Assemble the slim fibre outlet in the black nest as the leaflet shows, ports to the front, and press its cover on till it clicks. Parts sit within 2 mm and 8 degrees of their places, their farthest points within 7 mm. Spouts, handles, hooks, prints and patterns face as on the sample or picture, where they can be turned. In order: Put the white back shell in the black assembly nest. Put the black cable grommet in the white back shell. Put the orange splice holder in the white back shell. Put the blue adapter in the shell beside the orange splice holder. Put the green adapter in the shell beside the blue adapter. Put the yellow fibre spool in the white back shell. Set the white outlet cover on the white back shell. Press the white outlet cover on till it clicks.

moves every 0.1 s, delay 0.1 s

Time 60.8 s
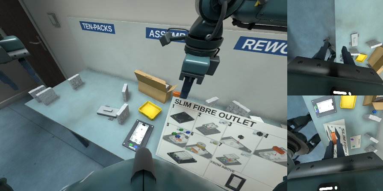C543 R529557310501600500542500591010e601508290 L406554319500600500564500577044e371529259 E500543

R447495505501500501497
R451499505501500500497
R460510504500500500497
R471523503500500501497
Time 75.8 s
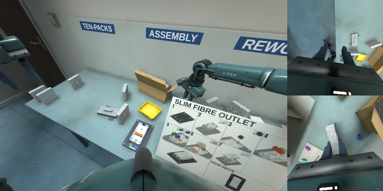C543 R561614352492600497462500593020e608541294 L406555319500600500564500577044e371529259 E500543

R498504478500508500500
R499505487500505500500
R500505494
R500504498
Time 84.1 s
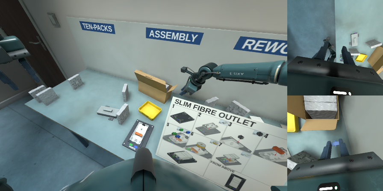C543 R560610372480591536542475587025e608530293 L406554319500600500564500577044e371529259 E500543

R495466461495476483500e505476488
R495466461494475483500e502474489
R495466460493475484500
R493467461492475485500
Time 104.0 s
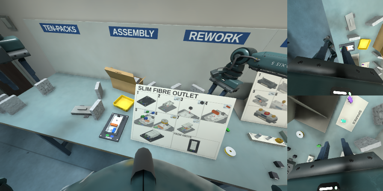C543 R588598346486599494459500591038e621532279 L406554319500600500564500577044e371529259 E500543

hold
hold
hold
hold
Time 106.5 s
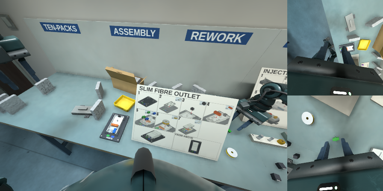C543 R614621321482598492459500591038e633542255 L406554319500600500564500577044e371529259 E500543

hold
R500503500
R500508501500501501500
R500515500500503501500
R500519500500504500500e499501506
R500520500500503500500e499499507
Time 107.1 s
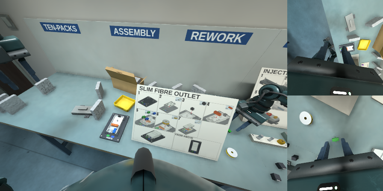C543 R614624321481598492460500592038e633542255 L406554319500600500564500577044e371529259 E500543

R500517501500502500500e497502507
R500512500e499503504
R500507500
R500503500
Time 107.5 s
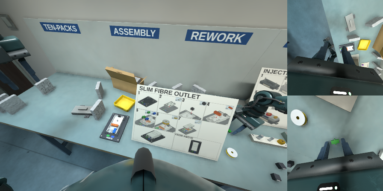C543 R614631321480598492463500593038e632543258 L406554319500600500564500577044e371529259 E500543

hold
hold
hold
R500500500500500500494
hold
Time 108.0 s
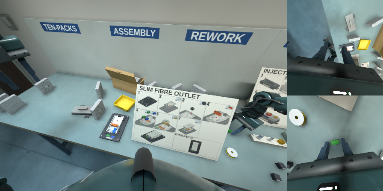C543 R614632321481598492463500593038e632543258 L406554319500600500564500577044e371529259 E500543

R500500500500500500494
R500500500500500500494
R500500500500500500494
R500500500500500500494
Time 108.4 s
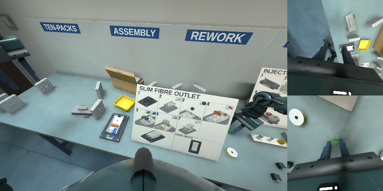C543 R614632321481598492463500593026e632543258 L406554319500600500564500577044e371529259 E500543

hold
R500500500500500500494
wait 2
R500495500
R499489500
R499479502
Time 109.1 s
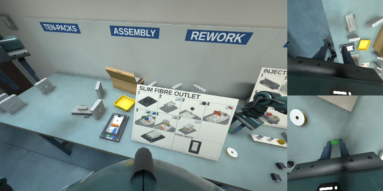C543 R614630321480598493463500593025e632543258 L406554319500600500564500577044e371529259 E500543

R498469504500501500500
R495459508500502500500
R492453511500503500500
R491450515500503500500
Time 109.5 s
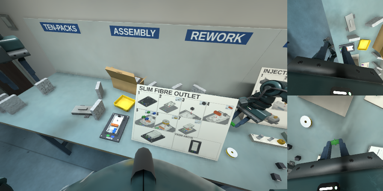C543 R613616323480598493465499594025e633541255 L406554319500600500564500577044e371529259 E500543

R490449518499504500500
R489449519499504500500e495486513
R489449519500504500500e494484514
R489449518500504500500e492481517
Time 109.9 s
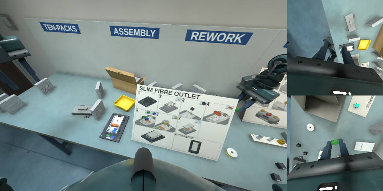C543 R609595331480598494471500596025e632537259 L406555319500600500564500577044e371529259 E500543

R489450518500504499500e491483517
R487452517500504500500e490483518
R484456514500504500500
R476464509500504500500
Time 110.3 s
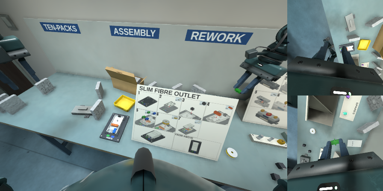C543 R603574338480598495476500597025e628529266 L406554319500600500564500577044e371529259 E500543

R467474503500504500500
R457486496500504500500
R450494492500504500500
R447498489500504500500e494492507
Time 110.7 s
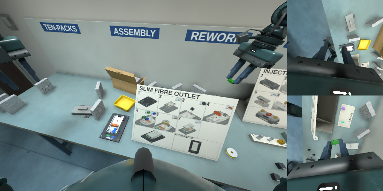C543 R588564338481598497482500598025e625524270 L406554319500600500564500577044e371529259 E500543

R446499488500504500500e492490509
R446499488500504501500e490490511
R446499488500505501500
R446499488500505501500
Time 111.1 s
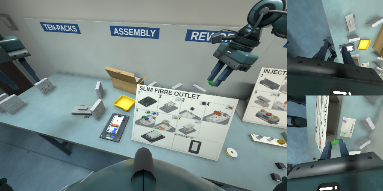C543 R566564333480598498488500599025e622521274 L406554319500600500564500577044e371529259 E500543

R445499489500504500500
R445499489500504500500
R446498489500504501500e476485520
R446499488500504501500e473484520
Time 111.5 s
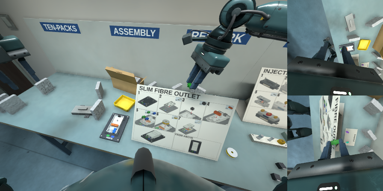C543 R542563329481598499495500600025e614516282 L406554319500600500564500577044e371529259 E500543

R447499488500504500500e469484521
R446499488500504500500e465485521
R446500489500504501500e463486519
R448505490500504501500
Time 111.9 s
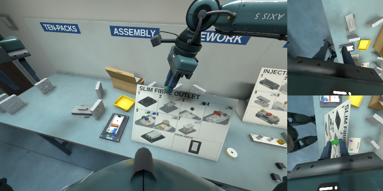C543 R520563323481598500501500600025e601509291 L406555319500600500564500577044e371529259 E500543

R452511492500505501500
R456522495500505501500
R459530497500504501500
R461537499500504500500
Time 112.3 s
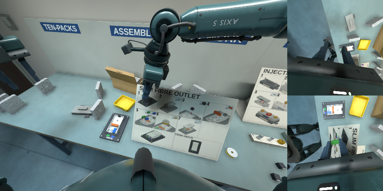C543 R500570320480598502507500600025e585507299 L406554319500600500564500577044e371529259 E500543

R463540500500504500500
R464541500501504501500e462512513
R464541500501504501500
R463542500500504500500
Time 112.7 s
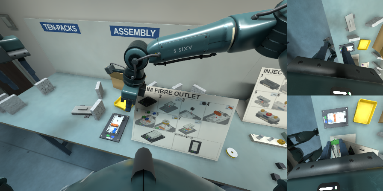C543 R484586320480598503513500599025e569512305 L406554319500600500564500577044e371529259 E500543

R464542500500504500500
R464542500501504501500
R465541501501505501500
R468540501500504501500
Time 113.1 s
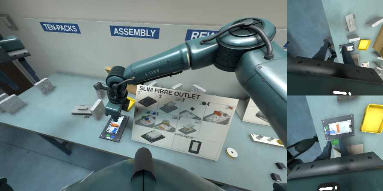C543 R468604319480598504519500598025e552521309 L406554319500600500564500577044e371529259 E500543

R473539500500503500500
R481534500501502500500
R488528500
R495519501500501501500
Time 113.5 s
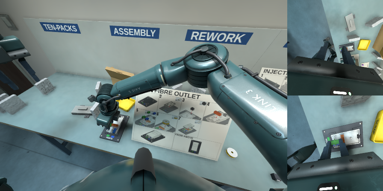C543 R458619319480598505523500597025e538532309 L406554319500600500564500577044e372529259 E500543

R499512501
R501505501
hold
R500500500
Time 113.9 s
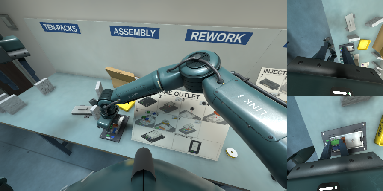C543 R457624319479598505524500597025e536537308 L406554319500600500564500577044e371529259 E500543

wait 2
R500503499
R499505498
R499506498
R500504499
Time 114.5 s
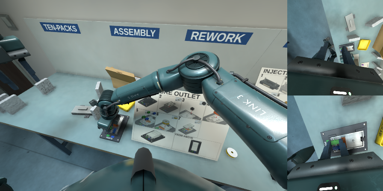C543 R457625319479598505523500597025e536537308 L406554319500600500564500577044e371529259 E500543

R501503500
R501503500
R501505500
R500507500
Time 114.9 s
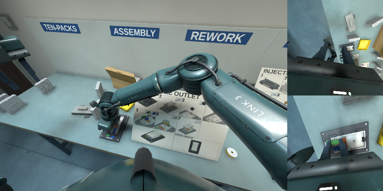C543 R457627319479598505523500597025e535538308 L406554319500600500564500577044e371529259 E500543

R500506500
hold
hold
hold
R500501499500500499510
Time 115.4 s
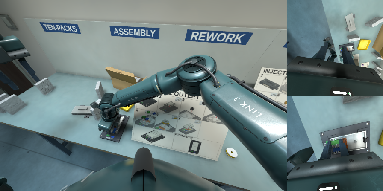C543 R457628319479598505524500597025e535539308 L406554319500600500564500577044e371529259 E500543

R500500499500500499503
R500500500
R501498502
R500496500
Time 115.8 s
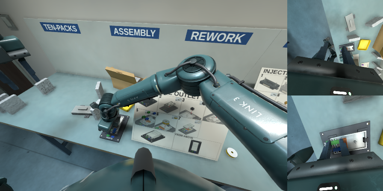C543 R457628319480598505524500597028e535539308 L406554319500600500564500577044e371529259 E500543

R500492499
R500491500
R500492500
R500494500500500499494
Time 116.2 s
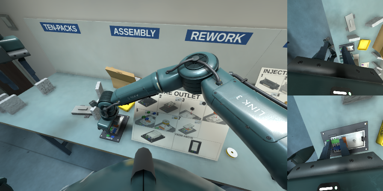C543 R457625319480598505524500597028e535537308 L406554319500600500564500577044e371529259 E500543

R500498500499500495500
R499502500497500490494
R499504500496500486500e477515492
R500503500497500486496e479519492 Le500500500
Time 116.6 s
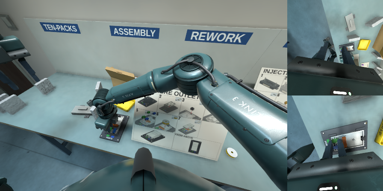C543 R457625319490599502524500597016e532537307 L406554319500600500564500577044e371529259 E500543

R500504500498500492500
R500505500e496513499
R501509501e500511500
R500511500e500513500
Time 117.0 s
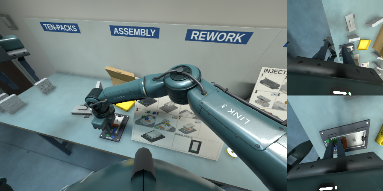C543 R457626319500600500524500597012e527543305 L406554319500600500564500577044e371528259 E500543

R500511501
R500515500
R500518500500500499500
R500520500
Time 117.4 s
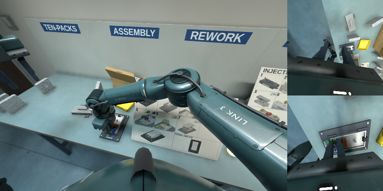C543 R457627320499600500524500597012e527546306 L406554319500600500564500577044e371529260 E500543

hold
R500521500
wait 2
R500511500
R500501500
